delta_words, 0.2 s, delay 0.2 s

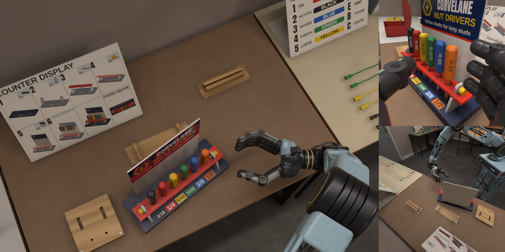R 181 1278 436, -100 0 1, 1 1 100, 70, tips 0 -48 176, 30 45 178, 0 45 178, -30 45 178. Base. Camera 2275, 1 92 39, 100 -1 0

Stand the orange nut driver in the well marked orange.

done
